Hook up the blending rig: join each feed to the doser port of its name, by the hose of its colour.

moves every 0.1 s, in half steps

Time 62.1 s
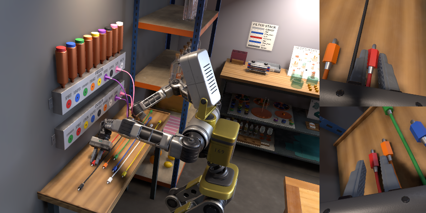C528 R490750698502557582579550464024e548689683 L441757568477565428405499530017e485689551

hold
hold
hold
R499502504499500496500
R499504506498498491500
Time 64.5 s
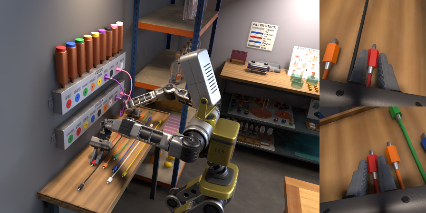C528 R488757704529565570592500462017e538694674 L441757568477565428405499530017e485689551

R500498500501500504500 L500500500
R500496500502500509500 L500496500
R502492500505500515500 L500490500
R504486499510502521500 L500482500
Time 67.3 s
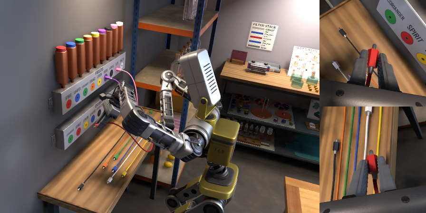C528 R515743631466567566590544502017e530665653 L448692559446582481464497593017e495648499

R436470420495462505500e494480464 L495466487500522502500
R434470420495462505500e497478469 L495468487499522504500
R429468421496462507500 L495468487497522505500
R429468423496462507500 L492470488497522505500
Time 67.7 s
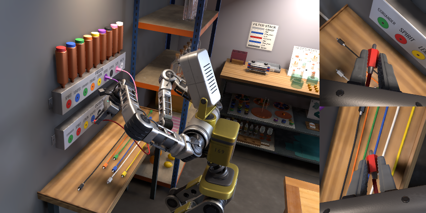C528 R500737613447567551584548525017e529660646 L447685556441580490480498598017e498649492

R428468427499464506500 L492470488499522506500
R426468426499464506500e495500485 L492472488499520506500
R424468428498464508500e494506489 L492472488498520508500
R425468430498464508500e496500489 L492472490500520508500
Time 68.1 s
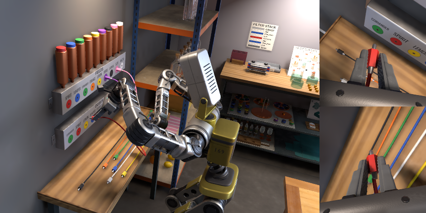C528 R484730598432565534573551546017e528660642 L445679553436577499496499600017e500650486

R423466430498464510500e499496485 L490474490500520508500
R421466431500464510500 L488474491500520510500
R420468435500464510500 L485474493500520510500
R418468437498464510500 L485474493500520510500
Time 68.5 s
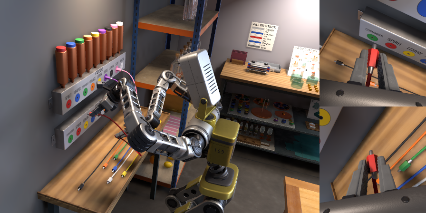C528 R467722583421560515554556563017e527660638 L443673551432572509512499599017e502653481

R415468440498466510500 L481476494502518511500
R414470444497468512500 L475476494502518511500
R410472452497468512500e489516483 L467478499502518511500
R410476464498472510500 L460482504502514511500
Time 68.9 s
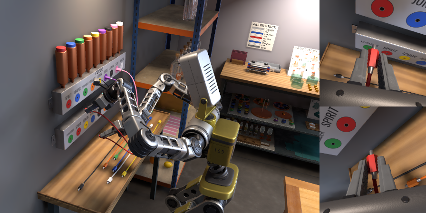C528 R448716571416554494533560573017e525663635 L437668550428567519526499597017e503656477

R418484482497482505500 L453488510500510508500
R431494499497490503500 L450494514e487494520
R451498508 L460498514e489492520
R471502510 L474500509502500500500e493496515
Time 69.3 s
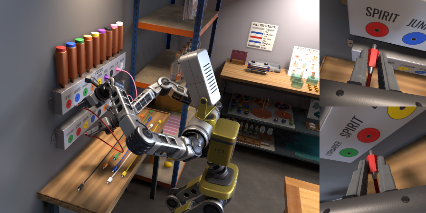C528 R433713569415551485524561575017e523667632 L427666553427564523530500595017e501655481

R489502506 L487500503
hold
R500500500
hold
hold
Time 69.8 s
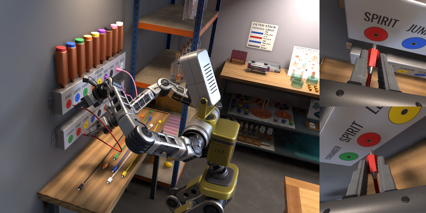C528 R432713570415551486524562575017e523668632 L426666553427564523530500595017e500655481

hold
L502498498
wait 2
L500498500
hold
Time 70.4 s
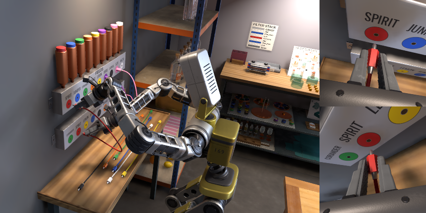C528 R432713570415551486524562575017e523668632 L426666553427564523530500595017e500655481

hold
R495498503 L494500501498502498500
R489498506500498500500 L487500503497502495500
R482500506 L482500506497502493500
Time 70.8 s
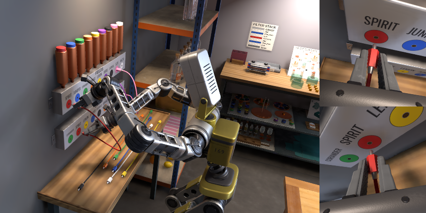C528 R430713570415551485523562575017e523668632 L424666553429566523531500595017e500655483

R480500508500498500500 L480500508
R480500506 L480500508498500498500
R480500506 L480500506
R485498505 L483500504
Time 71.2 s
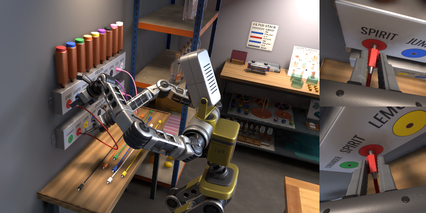C528 R427713571415551484523562575017e522670631 L421666554430568523531500595017e498654487

R484500507 L483502504
R485500505500500500500 L485502505
R487502505
hold
hold
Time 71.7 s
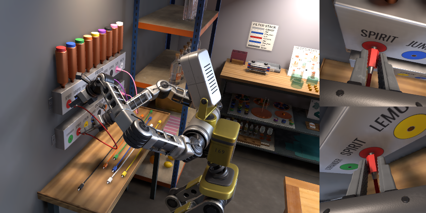C528 R426713572416551484523561575017e522671630 L420666555431568522531500595017e497654488

L480504506508500500500
L474504509515500499500
L470506508521500496500
L465508509529500496500
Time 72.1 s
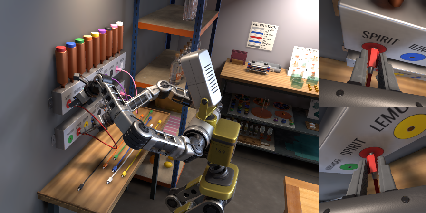C528 R426713572416551484523561575017e522671630 L419665555433569528531491595017e496655487

L465508509534500495500
R489502504502500500500 L472508508532498495500
R482504508511500498500 L480506506521498498500e503510486
R473506512517500496500 L487506503512498501500
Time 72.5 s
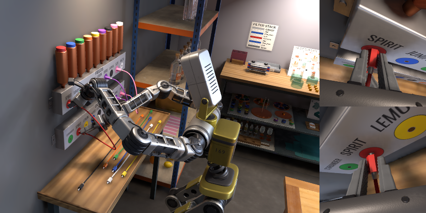C528 R425713572416553485523559577017e522671629 L418666555437566541530472591017e496659484

R470506516504500499500 L491506504
R469506518484502507500 L493504505
R474504517473504512500
R474504515473504512500e499516524
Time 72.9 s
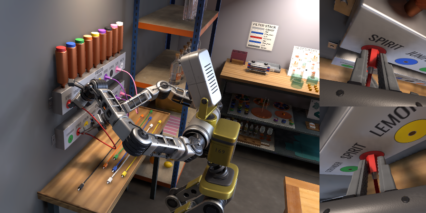C528 R424713572416550481522565573017e522672631 L418666555437565542529469591017e497659483

R481504510495504505500e500500498 L495504503
R489504506517504498500e500486471 L498502502
R496502501519504496500 L500500500
R500502498 L502500500
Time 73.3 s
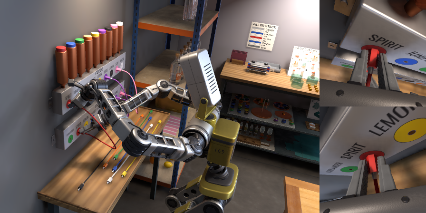C528 R424713572416551483523562575017e522670630 L418666555437565543530469590017e497659482

hold
R500502498
R500502498502500500500
hold
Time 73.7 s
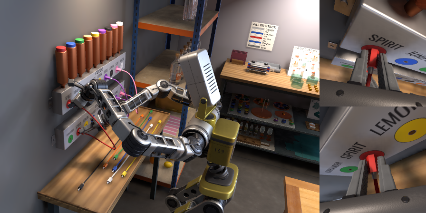C528 R424713572415551484523562575017e522670629 L418666555437565543530469590017e497659482

R500502498500500500510 L502500500502500500510
R500502498500500500507 L502500500502500500507
L502500500500500500500
hold
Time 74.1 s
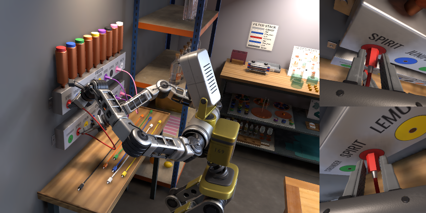C528 R424713572415551484523561576024e522670629 L419666555437564543530469590024e497659482

R502498502 L502498498
R508494502 L505494495
R518488504 L514488491
R534482503 L530480484500498500500
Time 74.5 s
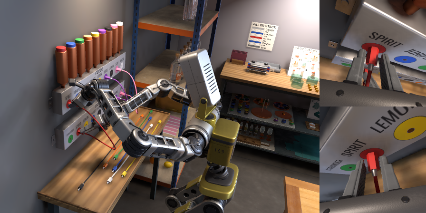C528 R426712572415551484523561575024e523668631 L420664554437564543530469590024e498659481

R553480499 L546474477498496500500
R576484490500502500500 L567478474496488499500
R591494479500504498500 L584488473493478496500e533488470
R598500472500506498500 L593500475491472494500e534482477
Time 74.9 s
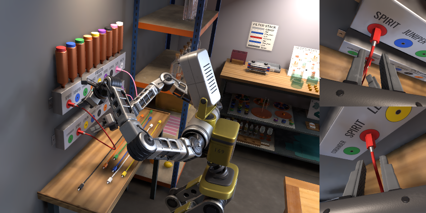C528 R441709570415551485524561575024e526661636 L434660549434566535521471593024e503658475

R601502471500508498500e516464493 L597508478491468494500
R598500472498510498500 L596518480491464494500
R594502474500510498500 L594524484489464494500
R587504478501512496500 L588532489490464492500
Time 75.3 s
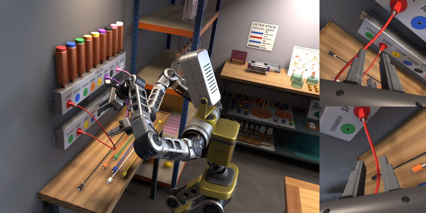C528 R462709564415552491529561573024e529654634 L455663545430570513496477597024e508654473

R579504485501514496500 L584538490490464492500
R572504491503514497500 L580542491491462494500e507464524
R564506500503516497500 L574544492491462494500e506460530
R555508512503518497500 L567548492489464494500e502462535
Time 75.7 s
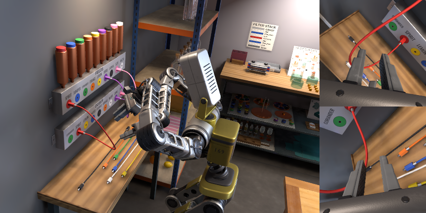C528 R478710562416554500538560570024e530651628 L472672542432573490469484594024e510647478

R549512521503518497500 L561552491489464494500
R544518532503518497500e506490489 L555552492491464494500
R538522541503520497500 L551552491491462494500
R534528552503522497500 L547554490489464495500e497468553
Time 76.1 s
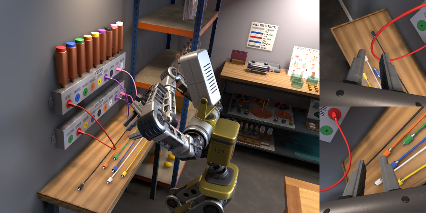C528 R488713569418555513549557565024e531649626 L484683540441574467444492583024e509640487

R532532560503522497500 L541556489487464495500e506462555
R531536566503524497500 L538556488489464495500e504468556
R530538570503524497500 L536558485489464495500e489482557
R529540574505524497500 L532560485489464495500e479494557
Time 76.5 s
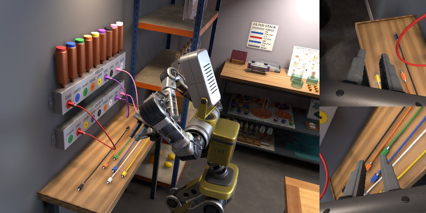C528 R495721583423557528561555557024e530651628 L493695537455571446424501565024e509634499

R530542578504526499500 L530564484487464495500e473502558
R533544585506528499500 L527568481487466495500e469512557
R532544589506530499500 L523572478488468497500e464520551
R531542591506530499500 L518574475490470498500e464528543
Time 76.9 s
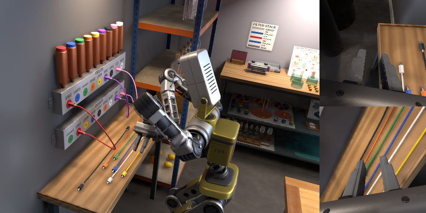C528 R502730601430556545572553545024e529654631 L498710533473566430410509543024e502636511

R531542593504530501500 L512576474492472500500e464534535
R530542595506530501500 L504574472495474503500e459544520
R528542594506530499500 L496574471499478506500e458550505
R526538596504528501500 L485572468502484509500
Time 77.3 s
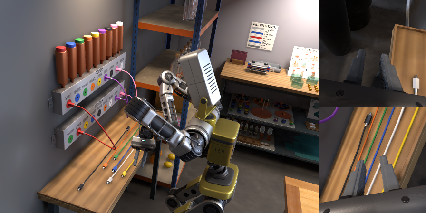C528 R508739621442553562580552531024e527659638 L500726527486562423403508524024e494645517

R524536597504528501500 L474568468505488513500
R517532600504530501500 L460560469510492521500e481536475
R507526600502530500500 L445556471513494525500e479548454
R494520593500528500500 L429546480514500530500e479562438
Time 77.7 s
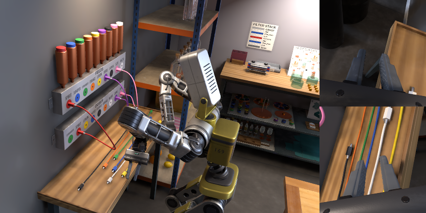C528 R512746643456551574584552514024e529663649 L491740520483564425402494517024e488654511

R478514583500528500500 L414536489513504534500e485554446
R456506568498530500500 L404526499511506535500e490544463
R439502554498530500500e511514533 L396518508509508535500e490536479
R428502539498526498500e503528525 L393512513505510532500e490536490
